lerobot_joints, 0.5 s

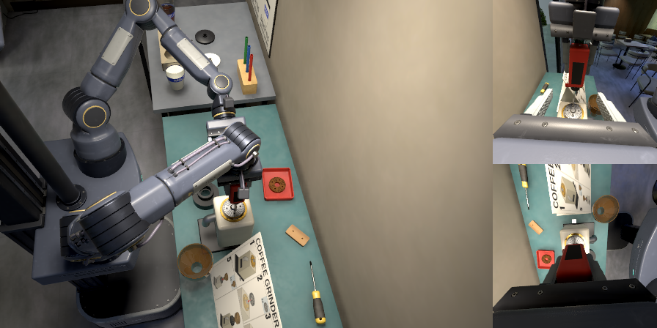R joints 3 24 29 90 -30 80 -57, 454 -143 373, 0 0 -100, -100 -1 0, 42. L joints 29 46 54 103 23 36 83, 457 -49 364, 0 -94 -34, -100 0 0, 84. Torso joints 575. Base. Camera 338 -600 1281, 15 50 -85, 98 -20 5
{"right_j1.pos": 2.8, "right_j2.pos": 23.9, "right_j3.pos": 29.2, "right_j4.pos": 90.2, "right_j5.pos": -29.9, "right_j6.pos": 79.6, "right_j7.pos": -57.2, "right_grip.pos": 38, "left_j1.pos": 28.5, "left_j2.pos": 46.0, "left_j3.pos": 54.0, "left_j4.pos": 103.1, "left_j5.pos": 22.9, "left_j6.pos": 35.9, "left_j7.pos": 83.3, "left_grip.pos": 76, "t1.pos": 574.7, "forward.pos": 0.0, "left.pos": 0.0, "turn_left.pos": 0.0}

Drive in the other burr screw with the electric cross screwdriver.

{"right_j1.pos": -1.8, "right_j2.pos": 25.7, "right_j3.pos": 29.9, "right_j4.pos": 87.2, "right_j5.pos": -29.8, "right_j6.pos": 82.4, "right_j7.pos": -53.1, "right_grip.pos": 29, "left_j1.pos": 28.6, "left_j2.pos": 46.0, "left_j3.pos": 54.0, "left_j4.pos": 103.3, "left_j5.pos": 23.0, "left_j6.pos": 35.8, "left_j7.pos": 83.3, "left_grip.pos": 76, "t1.pos": 575.1, "forward.pos": -0.1, "left.pos": 0.1, "turn_left.pos": 0.0}
